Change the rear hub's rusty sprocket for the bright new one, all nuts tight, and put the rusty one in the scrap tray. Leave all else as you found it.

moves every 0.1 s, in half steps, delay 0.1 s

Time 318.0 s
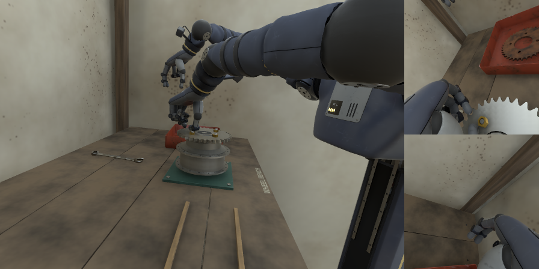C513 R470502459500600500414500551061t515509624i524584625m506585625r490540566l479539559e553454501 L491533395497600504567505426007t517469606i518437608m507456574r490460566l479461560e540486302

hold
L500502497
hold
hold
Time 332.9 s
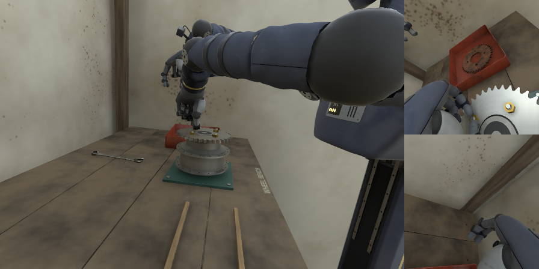C513 R470502459500600500414500551061t515509624i524584625m506585625r490540566l479539559e553454501 L495533396500600500515500401002t520466607i518441609m507455563r490458556l478458551e539491305

Lt498486492i503514490
Lt499494497i501506496r500499500
Lt500501500i500499500r501501500
Lt501502500i499498500
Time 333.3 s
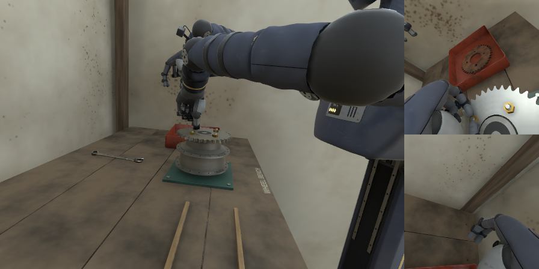C513 R470502459500600500414500551061t515509624i524584625m506585625r490540566l479539559e553454501 L496533396500600500514500401003t519466606i518441608m507455563r490458556l478458551e539491305

Lt501504500i499497500
Lt500505500i499496500
Lt499503500i499495500m500501504r500501502l500501503
Lt498501500m500501506r499501506
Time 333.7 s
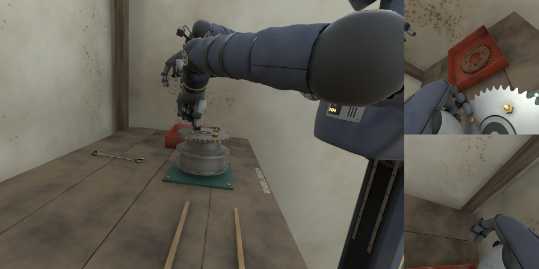C513 R470502459500600500414500551061t515509624i524584625m506585625r490540566l479539559e553454501 L496534396500600500514500401010t520471606i518437609m507456564r491459557l478459552e539491305

Li500499499m500500506r499501505l501503504
Lm499500506l501501504
Lt499500500m499500505r500500502l500500503
L500496500r500500502l500500503
